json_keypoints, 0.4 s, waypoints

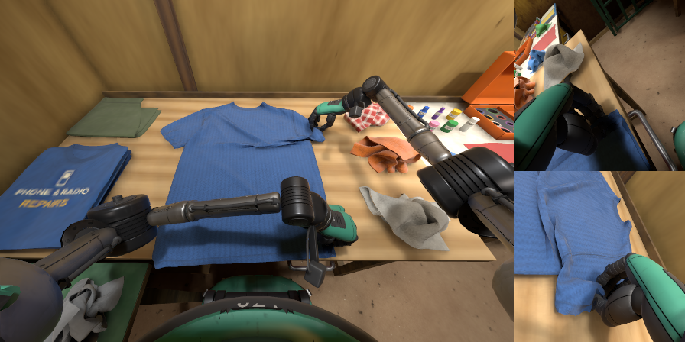R 668 -239 835, 3 4 -100, 55 83 5, 2, tips 16 44 119, 20 61 124, 4 61 123, -13 62 122, -28 64 110. L 249 -176 833, 1 -4 -100, 1 100 -4, 0, tips 17 -45 119, 21 -60 124, 4 -60 124, -13 -59 122, -28 -61 109. Base. Head 0 46. Camera 136 0 1279, 60 0 -80, 0 -100 0
{"right": {"points": [664.4, -244.1, 955.2, 662.1, -248.0, 834.8, 674.0, -230.0, 835.9], "thumb": [16.4, 44.3, 119.4], "index": [20.5, 61.0, 124.1], "middle": [4.3, 60.9, 123.3], "ring": [-12.6, 61.7, 121.8], "little": [-27.8, 63.8, 109.7]}, "left": {"points": [248.6, -171.3, 953.4, 249.4, -165.9, 833.1, 249.2, -185.9, 833.8], "thumb": [16.7, -45.3, 119.3], "index": [20.7, -60.0, 123.7], "middle": [4.1, -59.6, 123.5], "ring": [-12.8, -59.3, 121.7], "little": [-27.7, -60.7, 109.3]}, "base": [0.0, 0.0, 0.000], "head": [0.000, 0.798]}

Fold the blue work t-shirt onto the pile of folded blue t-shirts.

{"right": {"points": [666.1, -240.0, 953.2, 664.4, -243.2, 832.8, 675.7, -226.7, 833.9], "thumb": [18.5, 63.5, 110.9], "index": [19.7, 45.2, 118.3], "middle": [4.1, 54.3, 121.4], "ring": [-12.6, 57.6, 121.8], "little": [-27.8, 59.5, 109.7]}, "left": {"points": [248.8, -165.7, 951.4, 249.3, -159.9, 831.1, 249.2, -179.9, 831.8], "thumb": [19.0, -63.7, 110.4], "index": [20.2, -44.4, 118.7], "middle": [4.5, -50.9, 121.4], "ring": [-12.8, -55.8, 121.8], "little": [-27.7, -58.0, 109.2]}, "head": [0.000, 0.796]}
